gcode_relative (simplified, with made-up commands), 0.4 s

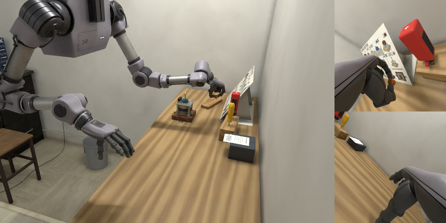R 323 -291 177, 35 -8 -93, 93 13 34, 96, tips 15 -12 123, 26 105 124, 5 106 125, -16 106 122, -40 102 103. L 564 436 161, -3 21 -98, -71 -70 -13, 3, tips 15 -33 108, 22 -58 110, 5 -44 65, -12 -42 58, -28 -39 53. Base. Camera 698 -911 658, -27 87 -41, 95 31 3

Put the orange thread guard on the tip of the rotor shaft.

T2 G91 G1 X-77.8 Y8.8 Z18.9 A-0.2 B-0.4 C-0.2 S0.0
T2 M100 (index) 1.0 0.4 -1.0
T2 M100 (middle) 0.0 0.0 -1.1
T2 M100 (ring) -0.2 -1.7 -1.6
T2 M100 (little) -0.1 -0.7 -1.2
